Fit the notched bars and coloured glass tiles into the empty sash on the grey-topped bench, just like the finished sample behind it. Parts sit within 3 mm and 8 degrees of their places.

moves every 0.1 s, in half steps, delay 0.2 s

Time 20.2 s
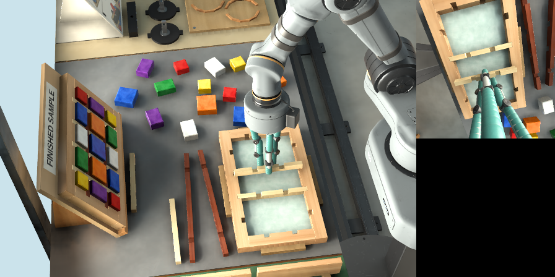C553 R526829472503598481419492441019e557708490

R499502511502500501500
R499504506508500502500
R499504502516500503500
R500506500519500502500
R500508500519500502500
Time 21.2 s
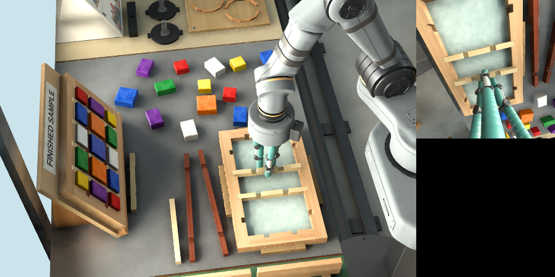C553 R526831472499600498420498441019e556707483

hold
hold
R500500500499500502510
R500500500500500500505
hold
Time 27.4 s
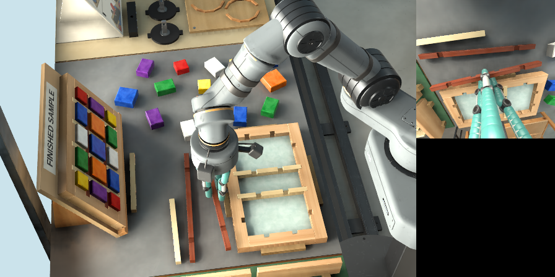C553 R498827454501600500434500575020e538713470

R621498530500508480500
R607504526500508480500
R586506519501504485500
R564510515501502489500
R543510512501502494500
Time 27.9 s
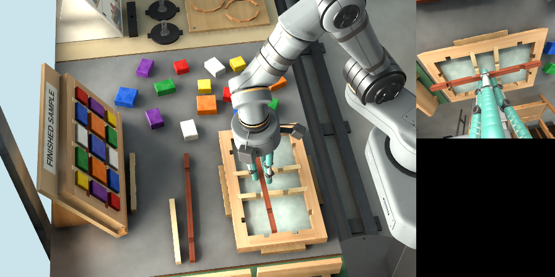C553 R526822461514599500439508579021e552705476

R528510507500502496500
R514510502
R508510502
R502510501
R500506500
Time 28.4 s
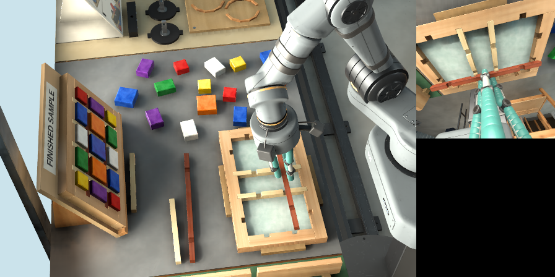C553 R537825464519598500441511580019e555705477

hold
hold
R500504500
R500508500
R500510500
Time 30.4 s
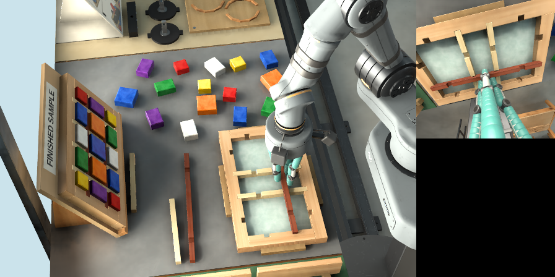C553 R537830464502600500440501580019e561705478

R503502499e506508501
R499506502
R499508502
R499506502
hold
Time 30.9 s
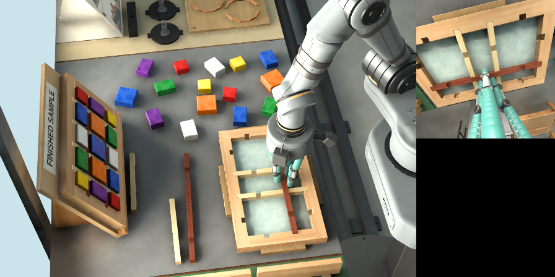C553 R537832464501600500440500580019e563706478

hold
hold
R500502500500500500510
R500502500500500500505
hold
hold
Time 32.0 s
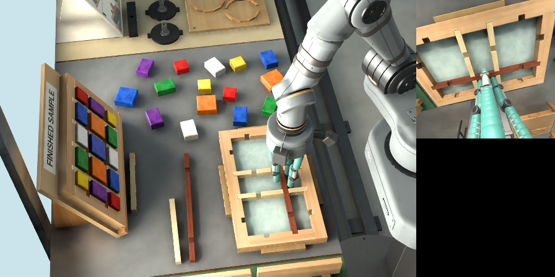C553 R537830464500600500440501580024e564706479

R383484471503504499500
R373494469e420534473
R371500468499504502500e417542474
R375504470501504503500
R378510469501504503500
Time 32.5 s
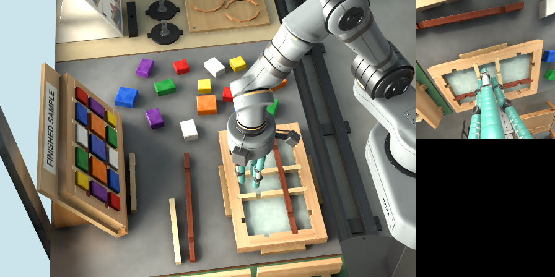C553 R513823458502600500442501581024e551709476

R394516472
R421524480500502504500
R453524491
R479520497
R492514498
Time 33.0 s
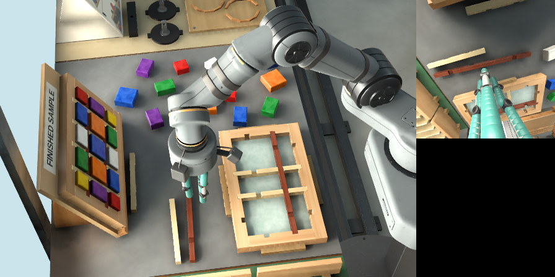C553 R484826450502600500444501583024e530720468

R498508499
hold
hold
R500514500500500500508
R498528499
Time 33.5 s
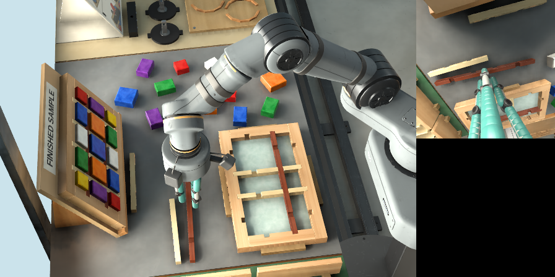C553 R482829450500600500444500583024e528723467

R498530499
R499520497
R503510499
hold
hold
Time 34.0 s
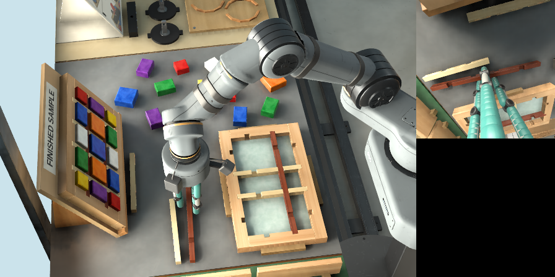C553 R481834450500600500444500583032e526726466

hold
R500500500500500500477
hold
hold
hold
hold
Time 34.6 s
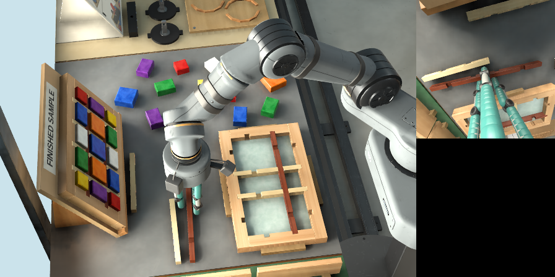C553 R482835450500600500444500583029e526726466

hold
hold
hold
R500492500
R500476500
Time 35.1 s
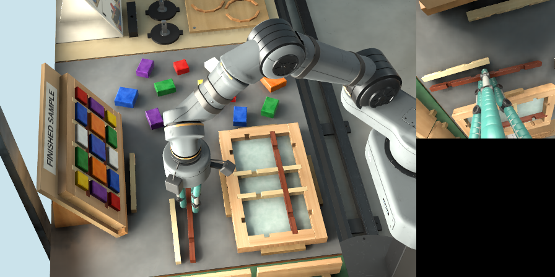C553 R482835450500600500444500583020e526726466

R512458503
R531444508500500496500
R562446518500498491500
R593464528501496485500
R611484532500496482500
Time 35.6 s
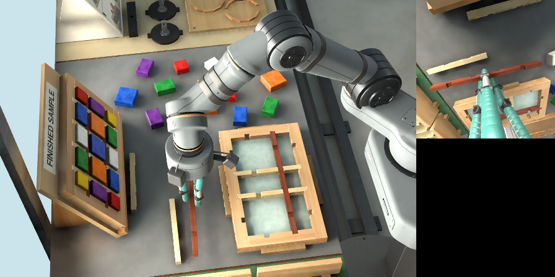C553 R484827451501600500444500583020e530720468

R615496532499496479500e548482529
R601502530498494481500e535486523
R579506524499496484500e525488516
R555510515501498489500e517498510
R540512510e509502504
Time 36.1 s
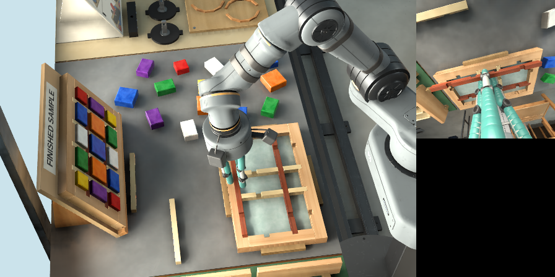C553 R511822459514599499441509581020e544712475

R525512507
R514512504499500497500
R505510503
R502508501
hold
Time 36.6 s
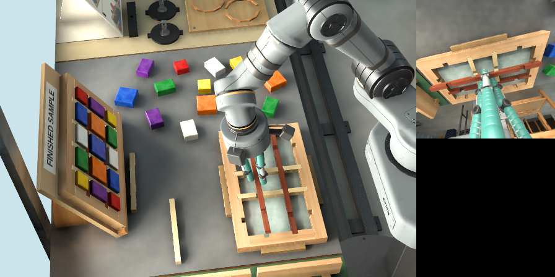C553 R521825462519598500441511580020e547712477

hold
R500500500
hold
hold
R500506500
R500512500
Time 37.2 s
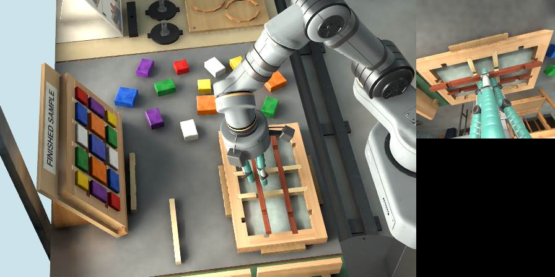C553 R521826462520598500441512580020e546712476

R500512500
R500508500
R501504503
R499502506500500500500
R499504506502500501500
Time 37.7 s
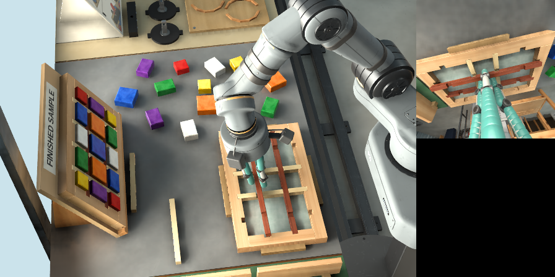C553 R521828462519598500441511580020e545713476

R498504504504500500500
R495504502
R491502500501500503500
R493504501500500509500
R499506502499500515500
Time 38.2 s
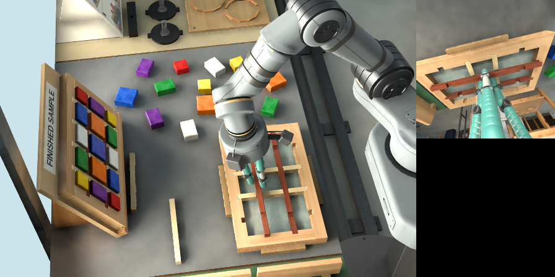C553 R520829462520598502441510580020e544714475

R499506502499500522500
R501506503498500523500
R502504501496500518500
R500504500498500510500
R501504498
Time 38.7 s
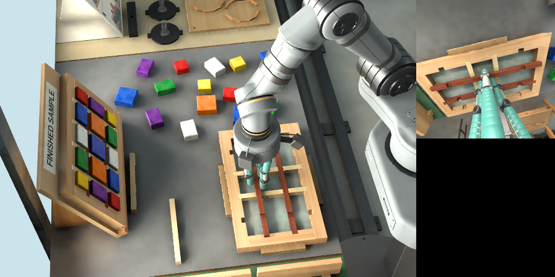C553 R521830462503600501440501580020e551711476

R504504495
R504506497
R500508500
R499508502
R499506502
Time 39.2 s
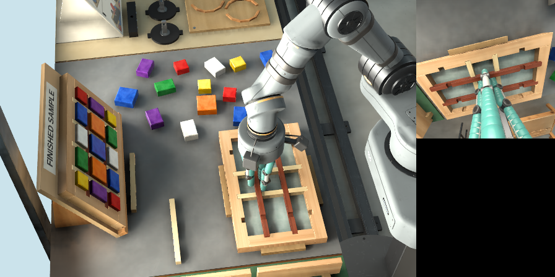C553 R521832462500600500440500580020e554710476

hold
R500502500
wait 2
R500502500500500500510
R500502500500500500505
hold
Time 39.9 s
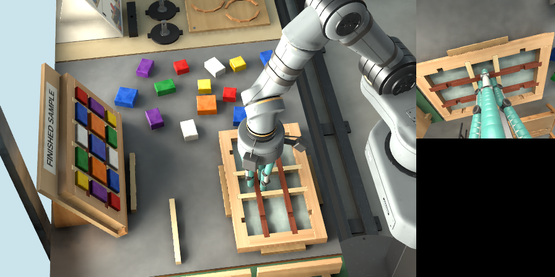C553 R521832462500600501440500580020e553711476

hold
R500492500
R498476499
R479462488
R450458470
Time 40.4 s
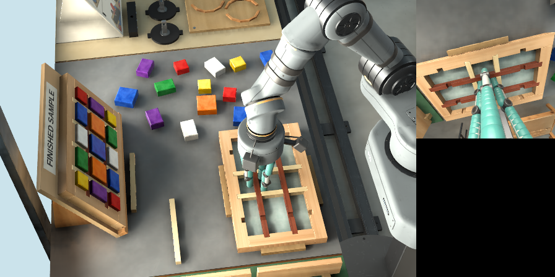C553 R521832462500600501440500580025e553711476

R420466453
R400480440
R391492435
R390500433
R389506434
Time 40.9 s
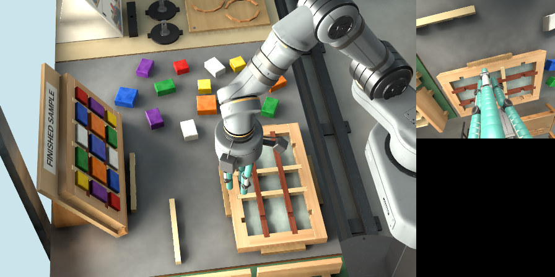C553 R506823453501600500440500580025e547711472

R393510436
R408516446
R435522460
R462524478
R483522490
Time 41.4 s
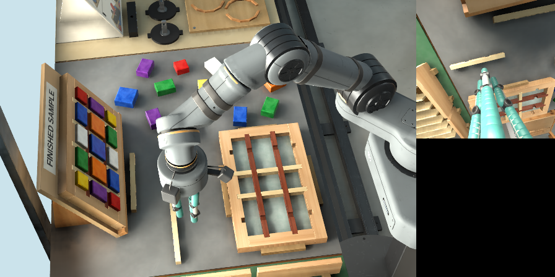C553 R479824436502600500440501580025e525723458

R493514497
R498506499
hold
hold
R500516500499500502507
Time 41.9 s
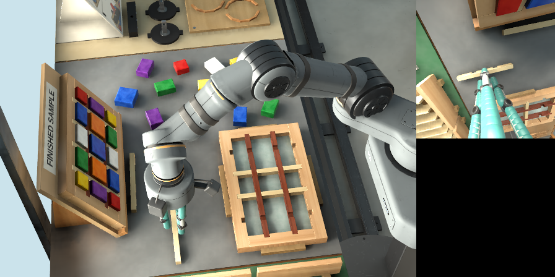C553 R474829433501600501440500580025e521728455

R500530500e498522504
R502530501e496520500
R499520502e496514500
R500510500e499506502
Re498500499
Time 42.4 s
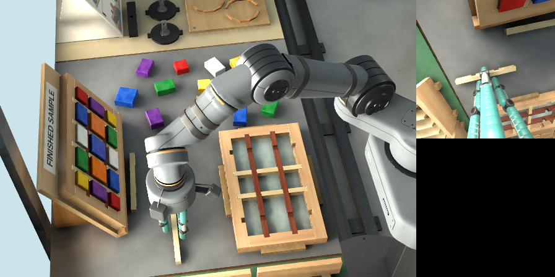C553 R474834433500600500440500580032e520731455

hold
hold
R500498500500500500477
hold
R500500500
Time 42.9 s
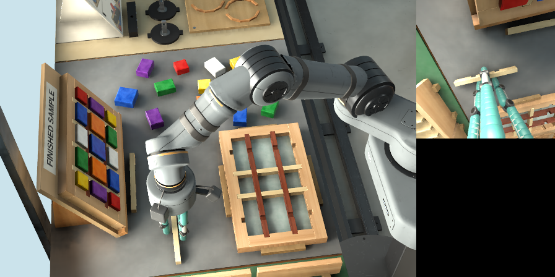C553 R474835433500600500440500580032e520731455

hold
hold
hold
hold
hold
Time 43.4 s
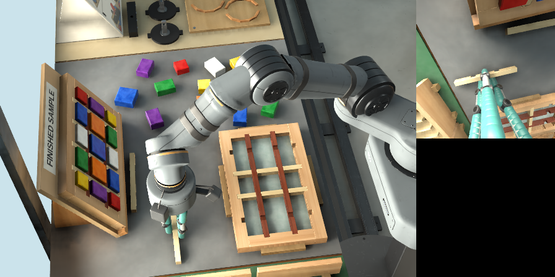C553 R474835433500600500440500580021e520731455

R500498500
R500484500
R504466500500498500500
R525450503499486502500
R550444506499470502500
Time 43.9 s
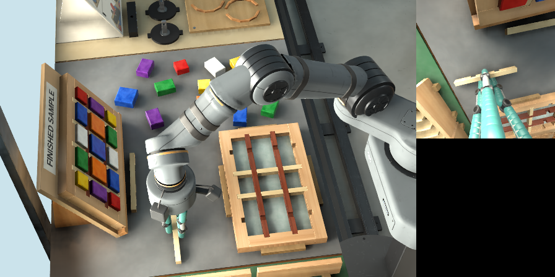C553 R474834433500600500440500580020e520730455

R570456511498454504500
R581474512496440505500
R582490510496434505500
R577496510495432502500
R574500508495432502500
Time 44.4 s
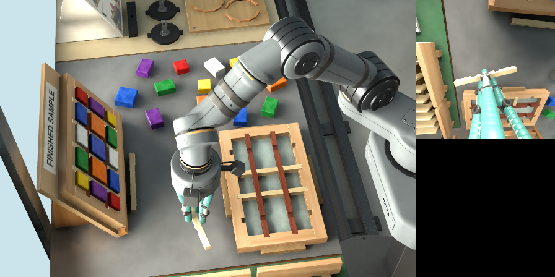C553 R487822435495600497418498557020e535718461

R570500507493432501500
R572500507493434501500
R574500508491434500500
R575502509492434498500
R575504509492436498500
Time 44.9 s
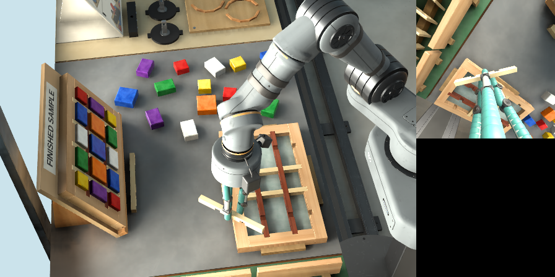C553 R507822437495599489400495498020e549710468

R569506508493448497500
R560508509495460497500
R546510506496472498500
R533512505498482499500
R520512500499490497500e504508500
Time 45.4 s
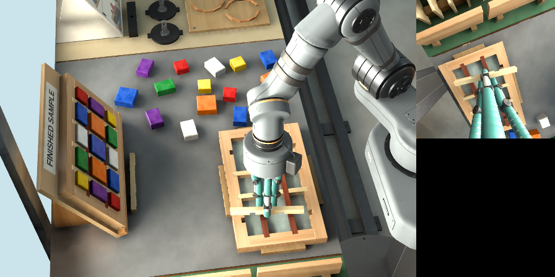C553 R526823440503598482414493449020e558707474

R511512501
R504510502500498500500
R502508501
hold
hold
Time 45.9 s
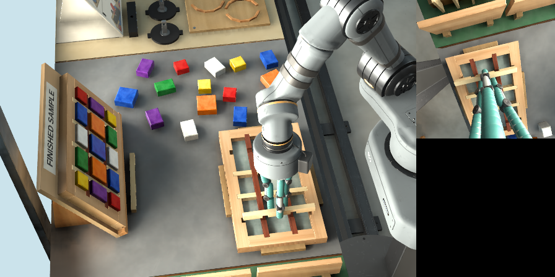C553 R531826440505598482419493441020e559708474

hold
R498504499498500499500
R498510499
R498510499
R498508499
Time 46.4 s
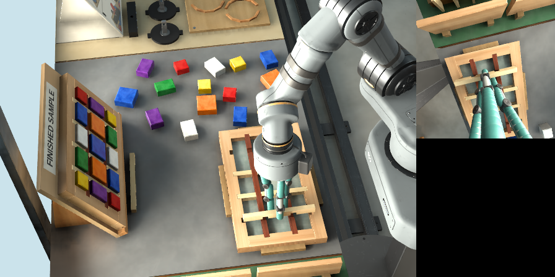C553 R531827440505598481419493441020e559709474

R496504498
R492502498499500502500
R494504499500500504500
R497504501499500506500
R497504505
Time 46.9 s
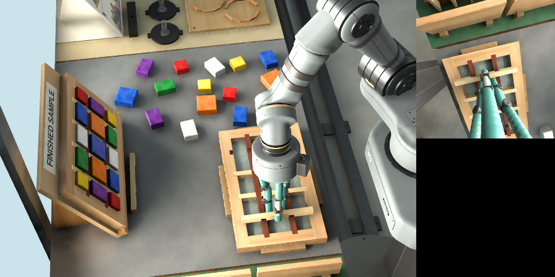C553 R530829440505598481420492441020e557710473

R498502510502500501500
R498504508508500502500
R499504502516500503500
R498506499522500504500
R498506499523500502500
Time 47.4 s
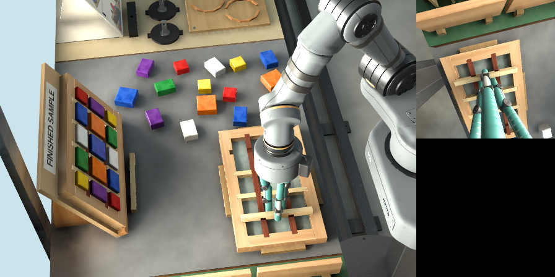C553 R530829441502599484420492441020e558709473

R498504499517498501500
R498504499510498502500
R501504498
R504506497500500500500
R503506499
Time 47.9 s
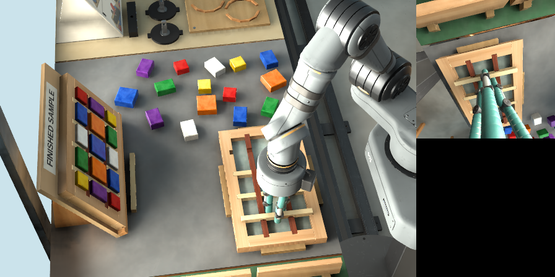C553 R530830440500600499420499440020e557709464

R500506500
R497510501
R497512501
hold
hold
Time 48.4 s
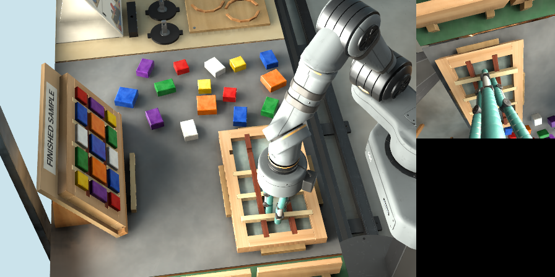C553 R531831440499600499420499441020e557709464

R497502501503500495500
R500496500503500488500
R503496499
R504498497
R506500501
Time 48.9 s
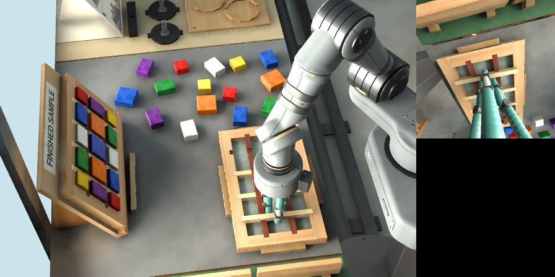C553 R530831440505600500420504441020e554710463

R503500504
R497502505
R494502504
R494502499
R495500496
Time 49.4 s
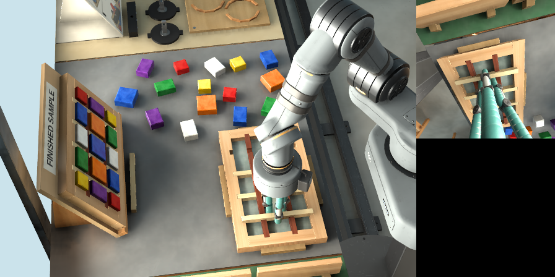C553 R530831440505600500420504441020e554710464

R500502496500500500500
R504502497
R502502501
R496504503
R496506503
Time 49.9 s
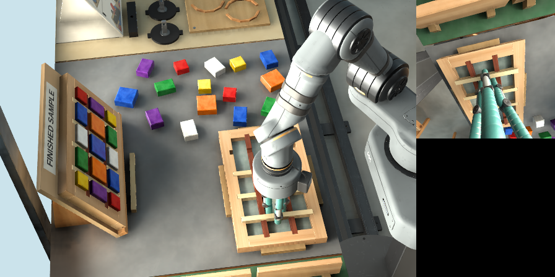C553 R531831440505600500420504441020e554710463

R497508501
hold
hold
hold
R497502501500500500510
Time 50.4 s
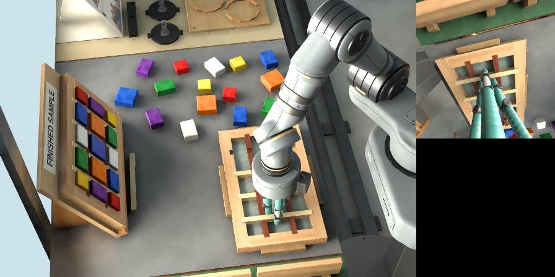C553 R530832440505600500420504441020e553711463

R497502501500500500505
hold
R500500500
R500490500
R500476500
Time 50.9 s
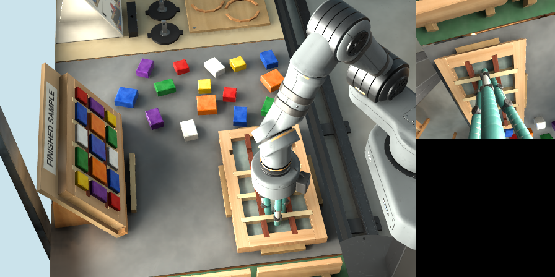C553 R530833440505600500420504441024e553711463

R483464512502508501500
R457460530502518501500
R430466551502532501500
R411480566504546500500
R404492572506558501500
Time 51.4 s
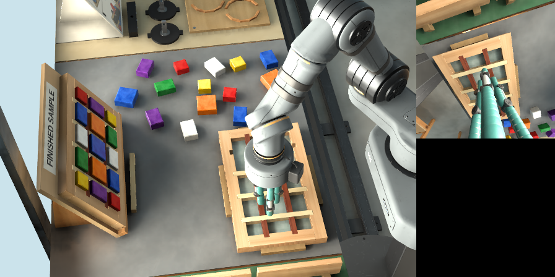C553 R524825444505600500415504448025e554708467

R403500569508564502500
R406502568508566502500
R409502566508568502500
R412500565509568500500
R413500563507566499500
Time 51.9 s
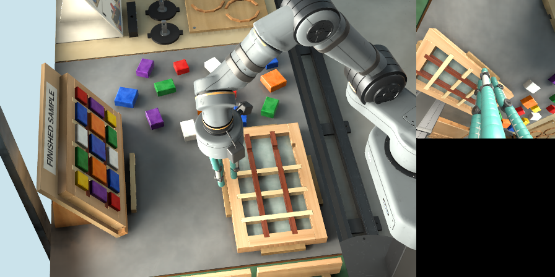C553 R499823462506600502400506501025e541713474

R409502566507566499500
R406504568507566499500
R403504569507562499500
R404508567505554498500
R418514556504542500500
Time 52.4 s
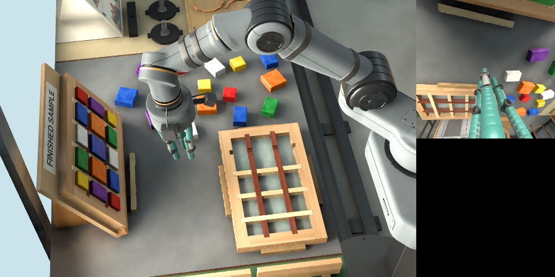C553 R475823480511599503420507559025e523724480

R440520542504526502500
R464518525504514502500
R483516512
R492514503
hold
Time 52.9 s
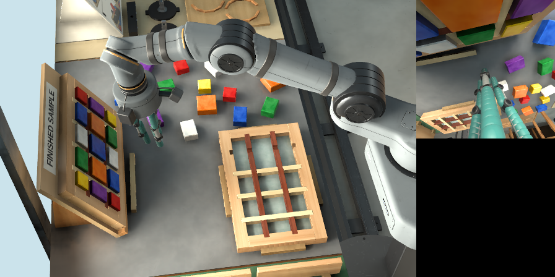C553 R459826491514599501440507580025e507742484

hold
hold
R500500500500500500540
R500500500500500500540
R500500500500500500540
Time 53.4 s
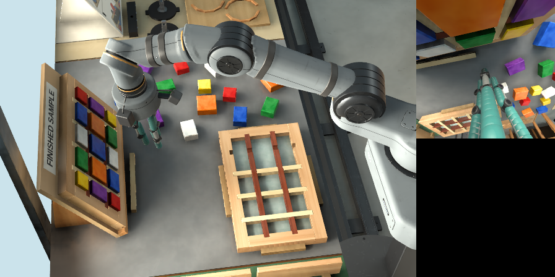C553 R458828492513599502440506580025e506743484

R500500500500500500540
R500500500500500500540
R500500500500500500540
R500500500500500500540
R500500500500500500537
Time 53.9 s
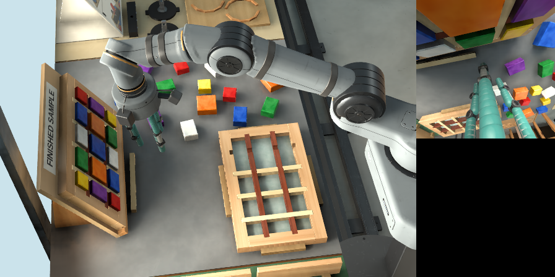C553 R458828492513599502440506580059e506743484

hold
hold
hold
hold
R500508500
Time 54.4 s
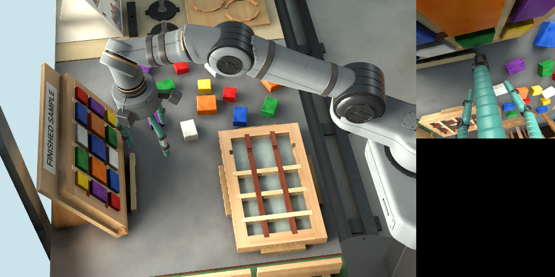C553 R458828492513599502440506580100e506743484

R500520500
R500528500
R500524500
R498514499
R500506500
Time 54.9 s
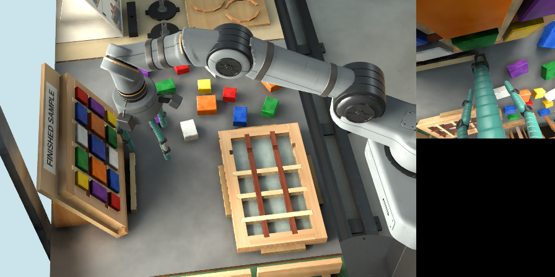C553 R458832492513599502440506580100e506745484

R500502496
R502500487
R500500480e505500494
R503500479
R503500479
